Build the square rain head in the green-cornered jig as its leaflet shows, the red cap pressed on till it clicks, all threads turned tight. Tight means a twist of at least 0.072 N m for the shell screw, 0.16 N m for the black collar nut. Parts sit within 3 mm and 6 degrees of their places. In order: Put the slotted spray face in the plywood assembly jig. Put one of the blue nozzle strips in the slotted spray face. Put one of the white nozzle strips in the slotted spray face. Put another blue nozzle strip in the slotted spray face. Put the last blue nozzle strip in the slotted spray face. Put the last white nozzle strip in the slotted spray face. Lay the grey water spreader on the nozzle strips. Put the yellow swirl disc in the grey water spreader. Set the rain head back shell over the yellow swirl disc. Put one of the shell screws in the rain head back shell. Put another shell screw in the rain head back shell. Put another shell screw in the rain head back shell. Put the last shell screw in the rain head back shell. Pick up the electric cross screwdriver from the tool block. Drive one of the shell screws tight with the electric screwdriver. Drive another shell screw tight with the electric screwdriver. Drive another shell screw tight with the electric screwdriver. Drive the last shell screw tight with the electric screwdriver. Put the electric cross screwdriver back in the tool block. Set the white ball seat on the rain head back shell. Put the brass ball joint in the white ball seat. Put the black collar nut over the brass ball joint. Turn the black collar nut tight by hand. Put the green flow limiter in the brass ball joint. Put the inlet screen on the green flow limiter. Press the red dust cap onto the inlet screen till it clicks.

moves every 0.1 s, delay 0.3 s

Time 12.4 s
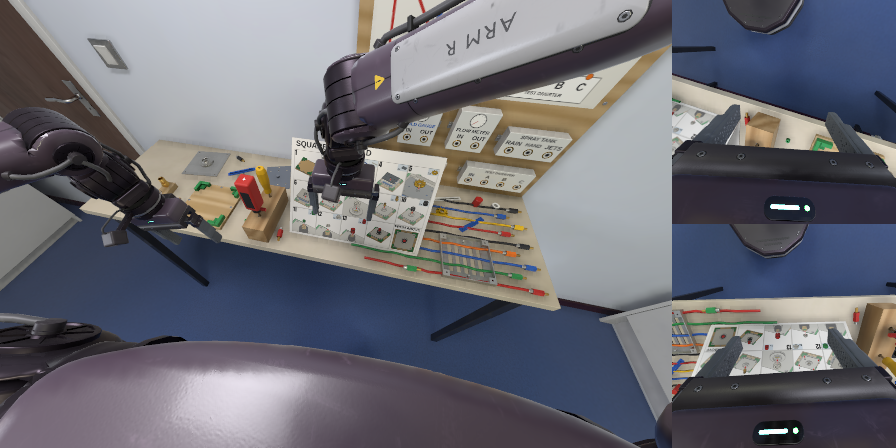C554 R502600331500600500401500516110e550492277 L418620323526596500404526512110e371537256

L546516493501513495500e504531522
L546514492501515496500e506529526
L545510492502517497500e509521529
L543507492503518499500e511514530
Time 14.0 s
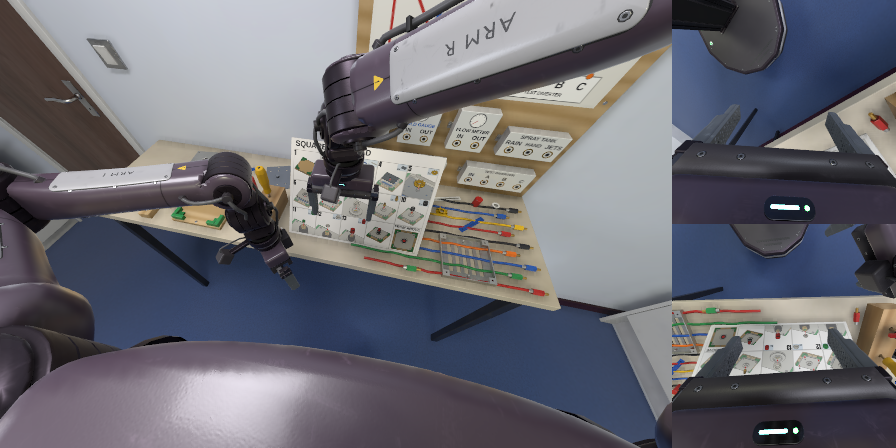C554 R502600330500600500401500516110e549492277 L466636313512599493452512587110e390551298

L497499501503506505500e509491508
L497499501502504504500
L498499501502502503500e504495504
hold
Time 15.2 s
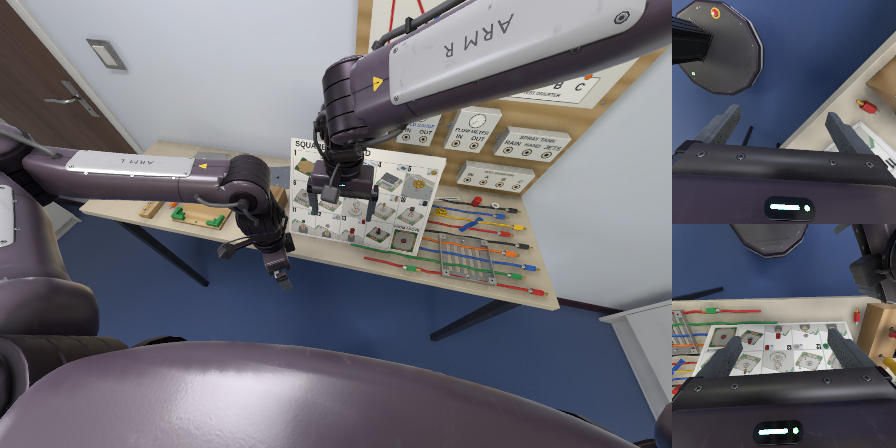C554 R502600331500600500401500516110e550492277 L464636315500600500465500594110e396544303

B501498442
B501497434
B500497429
B500497426
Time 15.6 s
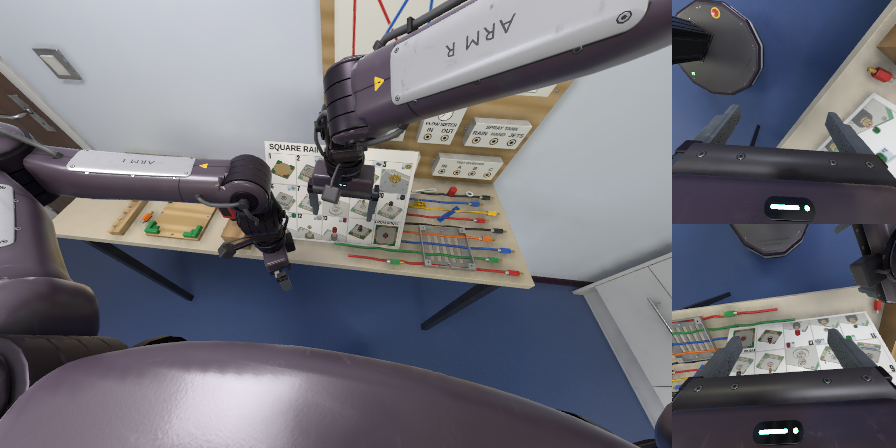C554 R502600331500600500401500516110e550492277 L464636315500600500465500594110e396544303

B500497427
B500497430
B500498435
B501498443
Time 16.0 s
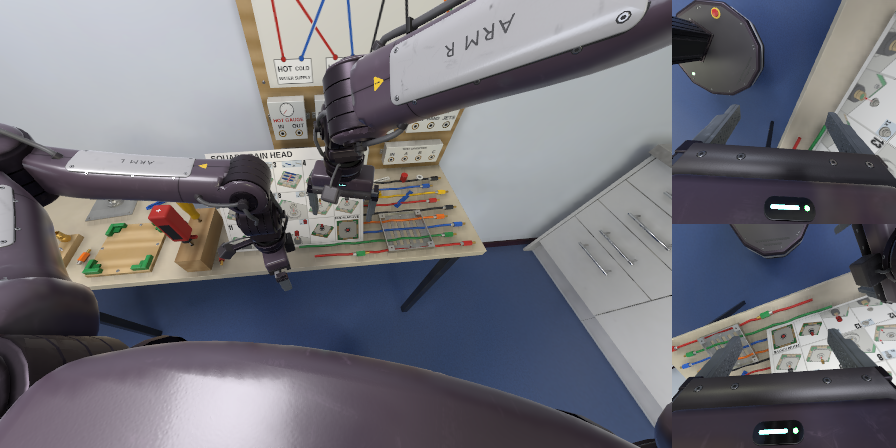C554 R502600330500600500401500516110e549492276 L463636315500600500465500593110e396544303

B501498453
B500498465
B500499478
B500500491
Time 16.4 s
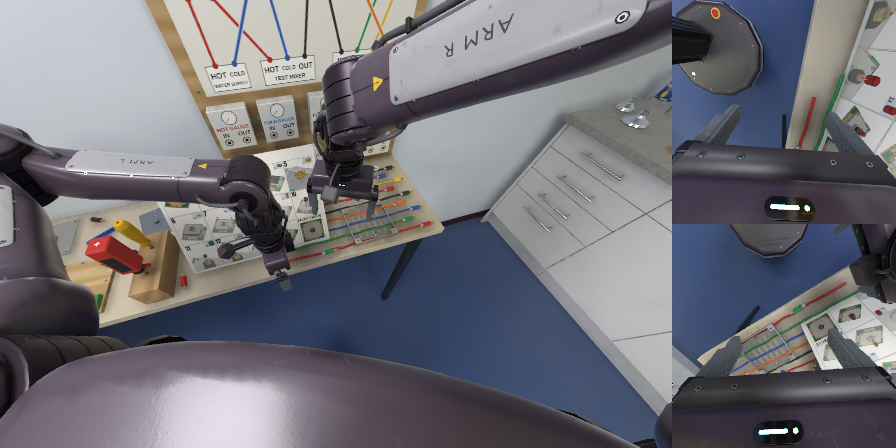C554 R502600331500600500401500516110e549492277 L463636315500600500465500594110e395544303

hold
hold
hold
hold
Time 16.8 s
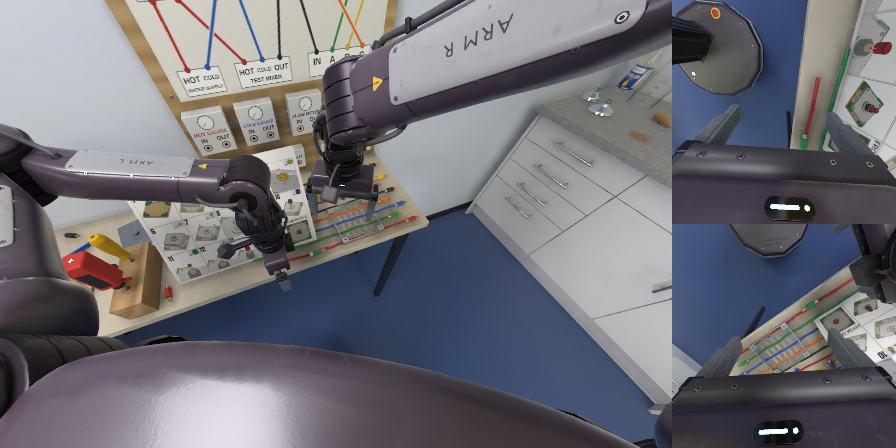C554 R502600330500600500401500516110e549492277 L463636315500600500465500593110e395544303

hold
hold
B501501501
B502501502
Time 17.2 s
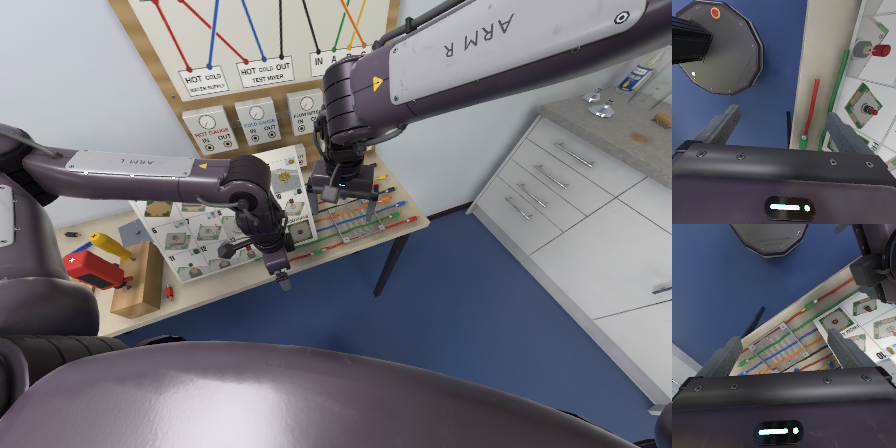C554 R502600331500600500401500516110e549492277 L463636315500600500465500593110e396544303

hold
hold
hold
hold
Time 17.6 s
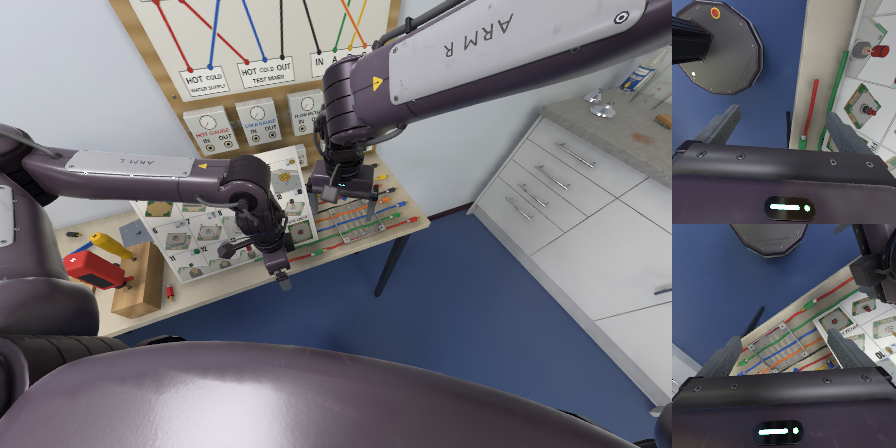C554 R502600331500600500401500516110e549492277 L463636315500600500465500594110e396544303

hold
hold
hold
R511501496500500500460 L501499499500500500460
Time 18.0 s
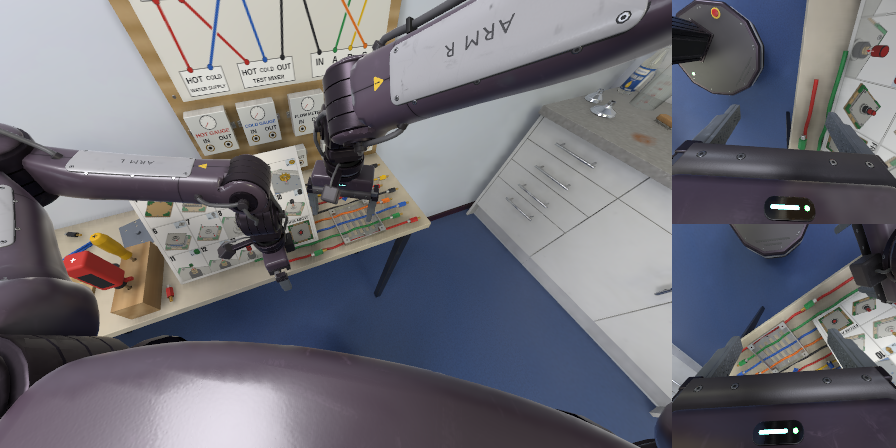C554 R502600331500600500401500516110e549492277 L463636315500600500465500594110e395544303

R523504493500500500460 L501499499500500500460
R530509490500500500460 L502499498500500500460
R532513489
R528516491 L501499499500500500460
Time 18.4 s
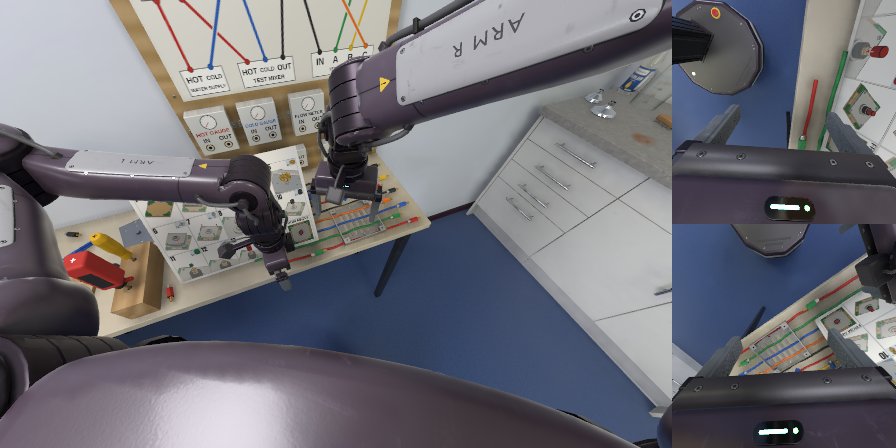C554 R507601329500600500401500516110e553491276 L464636315500600500465500594109e396544303

R521515493500504500460 L500499499500500500460
R511509496500522500500 L499500499500500500460
R504502498501541500500 L500500499501500500460
R501500498501549500500e520515513 L501499499501500500474
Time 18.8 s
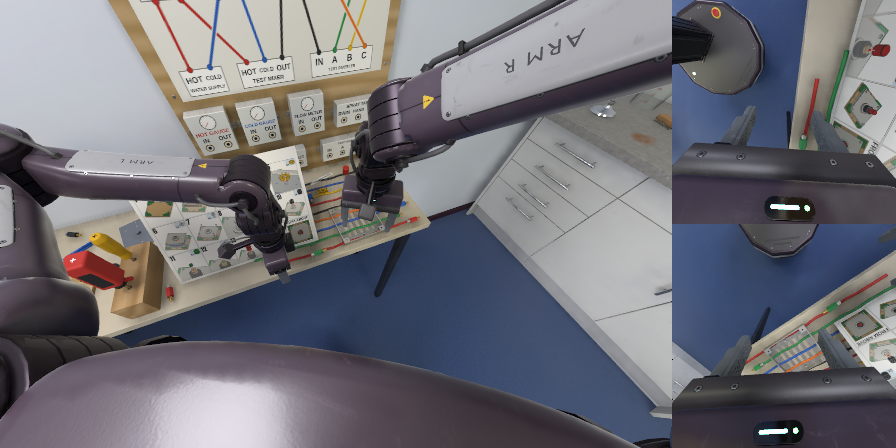C554 R518608326500600500402500518072e559492276 L463636315500600499465501593059e395544303

R501499498500551500500
R502499499500552500500
R501499499500552500500
R500500498500551500500
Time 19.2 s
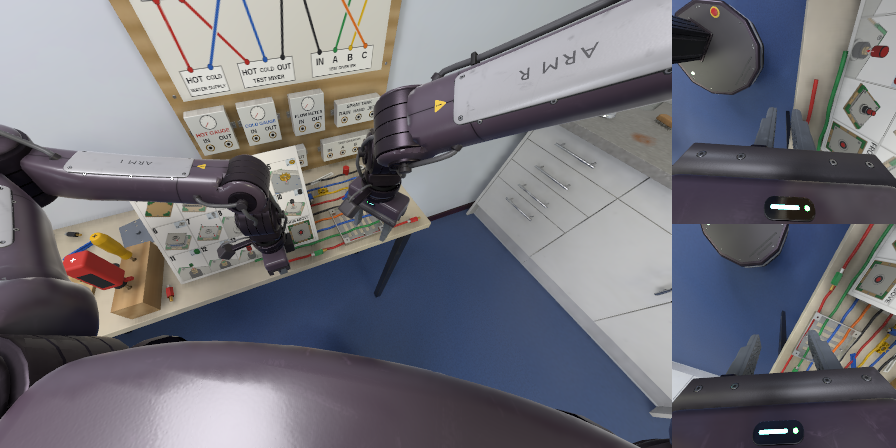C554 R519608326500600500435500576061e567497280 L463636315500600500465500594019e395544303

R500500499500551500500
R501499499500552500500
R501499499500552500500
R501500499501551500500
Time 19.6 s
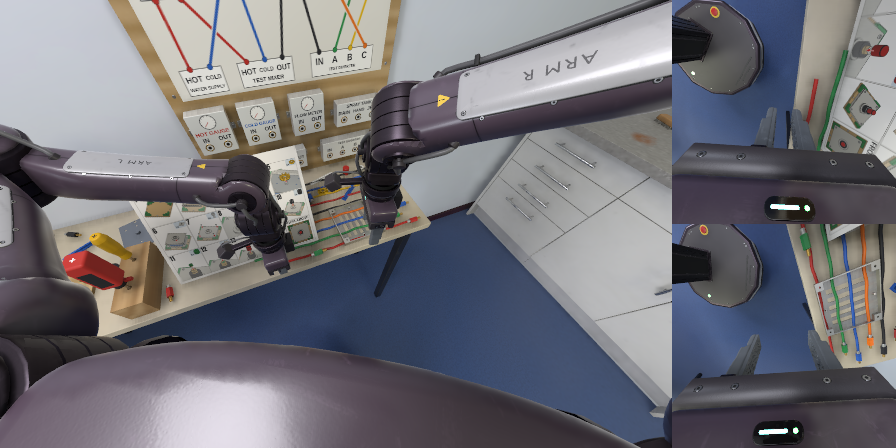C554 R519608326500600500509500600061e572502284 L463636315500600500465500594019e395544302

R501500498500551500500e506511506
R501499498500551500500
R500499498500551500500
R501500499500552500500
